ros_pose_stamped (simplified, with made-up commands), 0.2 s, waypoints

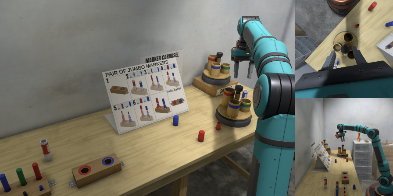R 552 -504 1045, -18 12 -98, 56 83 0, 52. Camera -35 424 1483, 73 -48 -49, -55 -83 0
pose: {position: {x: 0.5521, y: -0.5045, z: 1.0452}, orientation: {x: -0.291, y: -0.951, z: -0.032, w: 0.103}}
gripper: {position: 0.0523}

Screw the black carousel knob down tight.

pose: {position: {x: 0.5541, y: -0.5071, z: 1.0477}, orientation: {x: -0.061, y: -0.994, z: -0.007, w: 0.086}}
